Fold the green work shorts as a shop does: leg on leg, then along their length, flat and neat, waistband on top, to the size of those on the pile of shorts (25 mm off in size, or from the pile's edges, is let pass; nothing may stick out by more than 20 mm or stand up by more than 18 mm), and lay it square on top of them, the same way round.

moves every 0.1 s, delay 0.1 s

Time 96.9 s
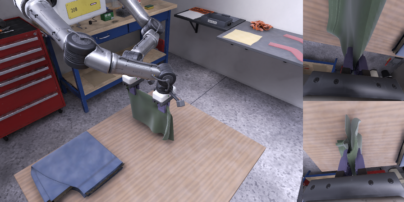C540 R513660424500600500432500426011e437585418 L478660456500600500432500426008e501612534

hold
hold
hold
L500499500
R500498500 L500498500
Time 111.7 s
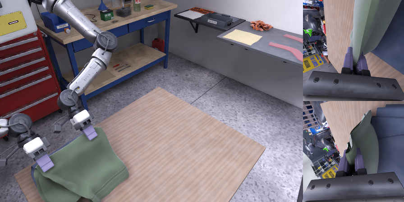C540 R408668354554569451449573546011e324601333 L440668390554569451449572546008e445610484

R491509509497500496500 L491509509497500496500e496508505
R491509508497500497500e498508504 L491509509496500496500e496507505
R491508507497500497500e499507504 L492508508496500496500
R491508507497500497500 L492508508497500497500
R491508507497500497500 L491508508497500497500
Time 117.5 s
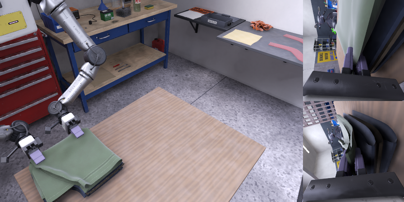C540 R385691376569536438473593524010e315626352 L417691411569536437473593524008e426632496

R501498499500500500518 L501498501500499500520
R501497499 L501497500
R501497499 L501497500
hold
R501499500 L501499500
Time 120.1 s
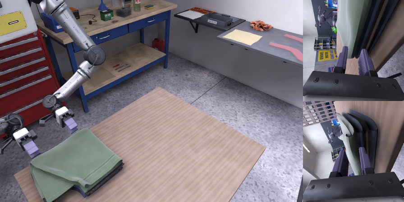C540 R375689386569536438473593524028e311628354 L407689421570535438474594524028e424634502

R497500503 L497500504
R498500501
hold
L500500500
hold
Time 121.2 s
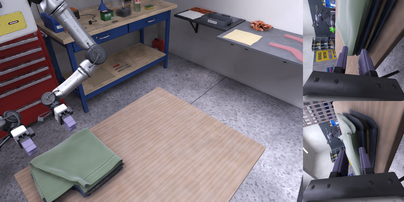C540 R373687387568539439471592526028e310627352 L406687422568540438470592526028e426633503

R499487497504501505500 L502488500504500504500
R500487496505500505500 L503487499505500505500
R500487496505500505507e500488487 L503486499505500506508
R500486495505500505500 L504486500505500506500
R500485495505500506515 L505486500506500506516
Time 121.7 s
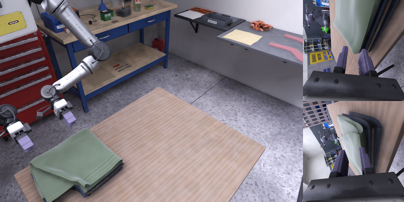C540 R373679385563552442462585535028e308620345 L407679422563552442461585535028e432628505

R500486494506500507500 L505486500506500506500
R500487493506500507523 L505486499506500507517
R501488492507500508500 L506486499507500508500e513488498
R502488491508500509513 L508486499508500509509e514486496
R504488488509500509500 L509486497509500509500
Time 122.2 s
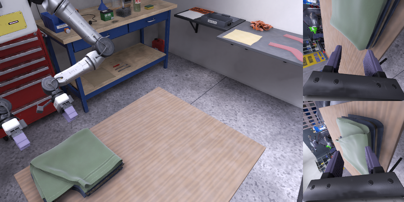C540 R373672382556565449452576544052e307614340 L409672423556565449452576544052e437624506

R505488486509500509509 L510486496509500509509
R506488484509500510500 L512486495509500510500
R508489483509500510509 L514487495509500510508
R509489482509500510500 L516487494509500509500
R510489480508500509508 L516487493509500509508
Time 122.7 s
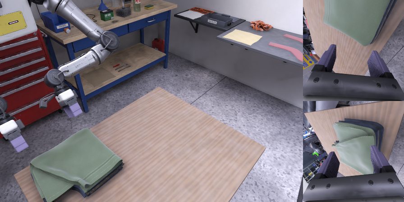C540 R376666374543581461440558555078e306603332 L415665421543581461440558555077e444617504

R511489479508500509500 L517487492508500509500
R512490478508500509509 L518488492508500509509
R512491478508500509500 L518489492508500509500
R512492477508500508500e507479491 L518489491508500509500
R512493477507500508500e508482493 L518490491507500508500
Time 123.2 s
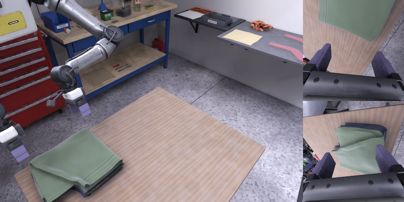C540 R382661363528592474432538562094e307593327 L424658417528592474432538562094e450609500

R512494477507500508500 L518490490507500507500
R512495479507500507500 L517491491506500507500
R512494479506500507500 L516492492506500507500
R512495480505500506500 L516493492505500506500
R511496482505500505500 L515494493505500505500
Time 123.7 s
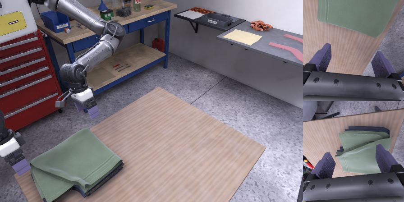C540 R388657351515598486427520566094e311585324 L434653412515598486428520566094e453602495

R509497484505500505500 L514494493505500505500
R508497485504500504500 L511495494504500504500
R506498491502500502500 L507498497502500502500
hold
hold
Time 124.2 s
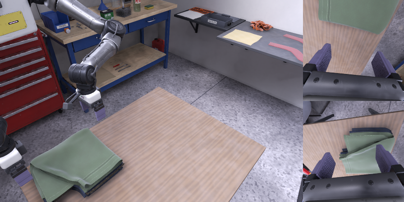C540 R393656343507600494426509567094e315583324 L440651408507600494427509567094e454599491

hold
R506502501500500501492
R513504504500500501484
R518504506
R519504506501500501478
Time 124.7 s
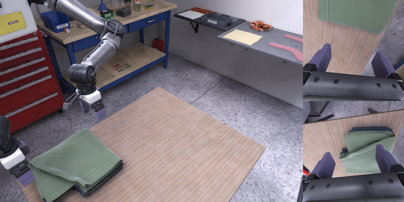C540 R396656344506600494426509567093e318584324 L440651409507600494427509567094e454599491

R519505506
R521506506501500501488
R522507507
R523507507501500501493
R523507507
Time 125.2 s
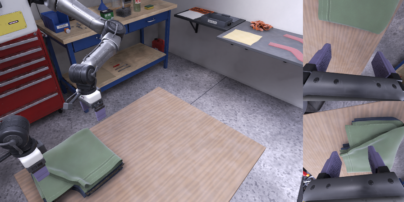C540 R406660347504600496426506567063e330588328 L440651409507600494427509567094e454599491

R523508508500500501492e525504510
R523509508501500501500e525504511
R523509507501500501492
R522510507501500501500
R521512508501500501492
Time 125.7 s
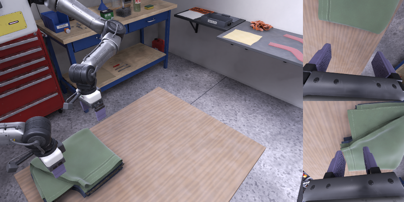C540 R419664351502600498426503567039e343591334 L440651409507600494427509567094e454599491

R520512507501500501500 L500500500
R520512506501500501493
R519512506
R517513506501500501492
R516514506
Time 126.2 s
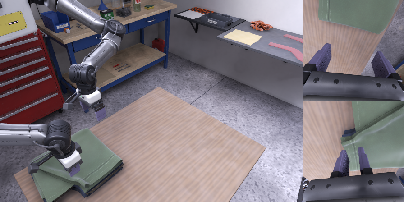C540 R430670355500600500426500567024e354595343 L440651408507600494427509567094e454599491

R516516506
R515517505
R513517505
R511516504
R509516503
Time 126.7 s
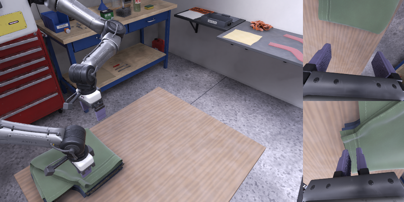C540 R438679358499600501426499567016e364600353 L440651409507600494427509567094e454599491

R505514501
R501512500
R499511499
R498510498
R499508498
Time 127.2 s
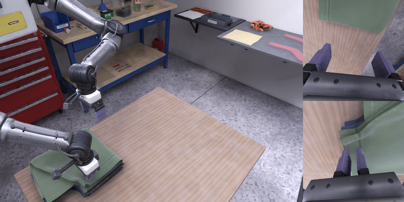C540 R440687359499600500426499567016e368604361 L440651408507600494427509567094e454599491

R498506498
R497504497
R496503496
R496503495
R496503495
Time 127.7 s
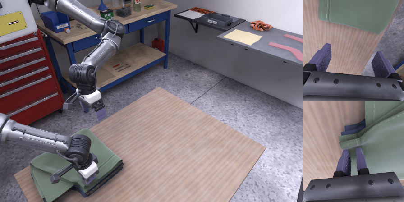C540 R439690357499600500426499567016e367605361 L440651409507600494427509567094e454599491

R495502495
R495501495
R495501494
R495501495
R495500495
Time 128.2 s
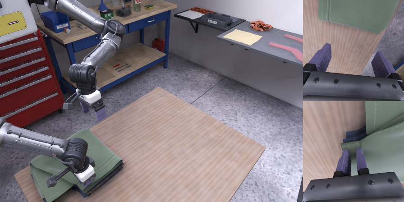C540 R436691354499600500426499567016e365605359 L440651408507600494427509567094e454599491

R496500495
hold
hold
hold
R500500500
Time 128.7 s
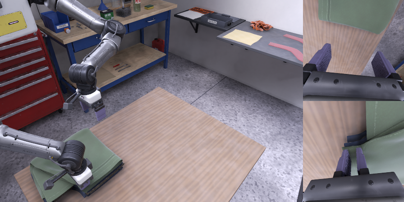C540 R435691353499600500426499567016e363605358 L440651409507600494427509567094e454599491

hold
R500503500
R500506500
R500507500
R500507500
R499507500
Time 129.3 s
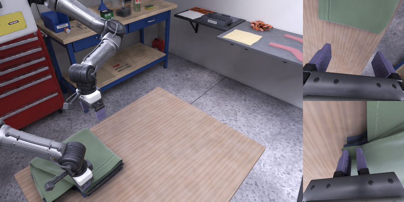C540 R435693352499600500426499567016e364606359 L440651409507600494427509567094e454599491

R499505501
R499503500
hold
R499504500
hold
hold
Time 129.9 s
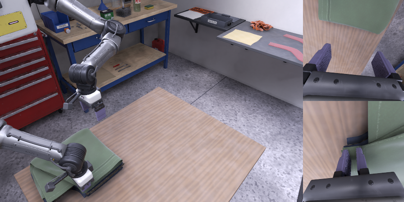C540 R435694352500600501426499567016e365607361 L440651408507600494427509567094e454599491

R499504500
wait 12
R499505500
hold
R499504501
hold
hold
hold
hold
hold
hold
R499505500
hold
hold
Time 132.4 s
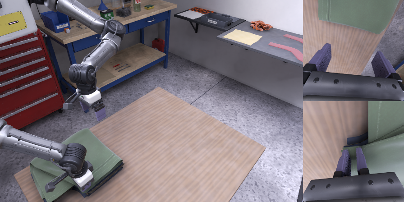C540 R435694352500600501426499567016e365607361 L440651408507600494427509567094e454599491

hold
R499504501
hold
hold
R499505501
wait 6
R499504500
hold
hold
R499505501
hold
hold
hold
hold
R500500501
R499498501
R499497501
R499494501499501500500
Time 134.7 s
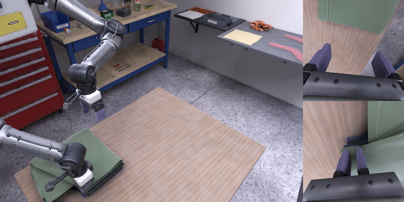C540 R435693353499600500426499567016e364607360 L440651408507600494427509567094e454599491

R500490501
R500489500500500499500
R500488500
R499487499
R497487498 L500500500
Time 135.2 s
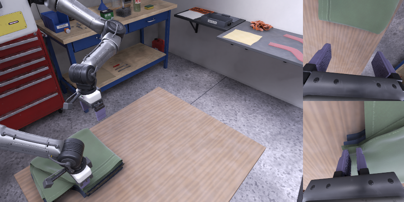C540 R435689353500600500426501567016e362605356 L440651408507600494427509567094e454599491

R495487497
R491488495
R490488494
R490489494
R490490494
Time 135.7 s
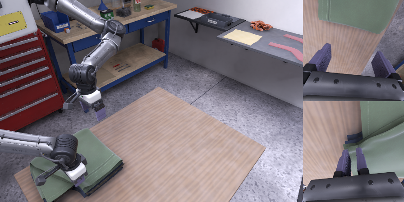C540 R431682351500600500426501567016e357602349 L440651408507600494427509567094e454599491

R490492495
R491493495
R495496497
hold
hold
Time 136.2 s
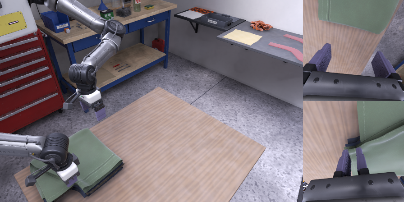C540 R427677348500600500426501567016e351600343 L440651408507600494427509567094e454599491

hold
R504501503
R509501507
R512501509
R513501510
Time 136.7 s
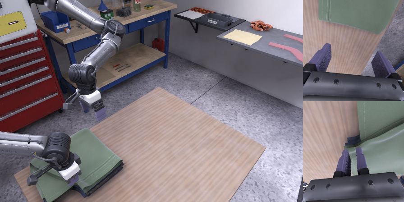C540 R429678350500600500426500567016e353600345 L440651408507600494427509567094e454599491

R513502510
R514503511
R514505510
R513506510e516500514
R511506509500499501500
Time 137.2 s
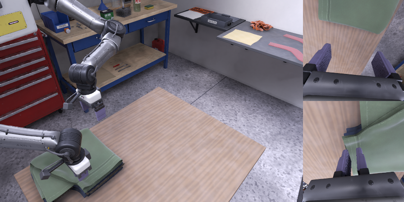C540 R436680356500600500426500568016e362601353 L440651409507600494427509567094e454599491

R509506508
R507509507
R505511506
R505513505
R505515504
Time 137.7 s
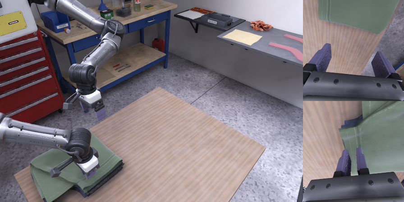C540 R440684359499600500426499567016e367603359 L440651409507600494427509567094e454599491

R503514503
R501512502
R500510500
R501509500
R501507500
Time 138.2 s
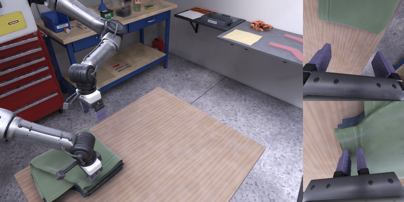C540 R442690361499600500426499567016e370606366 L440651408507600494427509567094e454599491

R501506500
R500505500
R500504500
R500503500
R500503500
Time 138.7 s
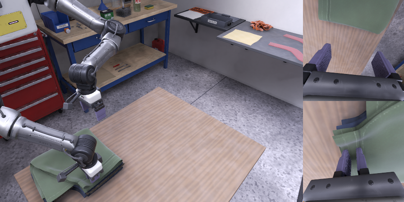C540 R442693361499600500426500567016e372607370 L440651408507600494427509567094e454599491

hold
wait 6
R499502499
R498502499
R497502498
R497502497
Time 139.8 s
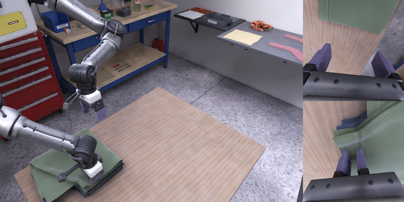C540 R442694361499600500426500567016e372607370 L440651409507600494427509567094e454599491

R497502497
R496502497
R496502497
R496502497
R496502497
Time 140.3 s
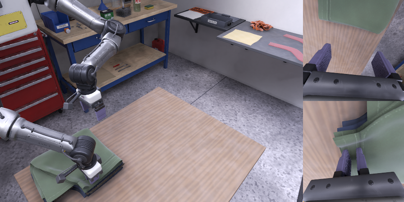C540 R441694360500600500426500567016e371607369 L440651409507600494427509567094e454599491

R496502496
R496502496
R496502497
R496502497
R496502497
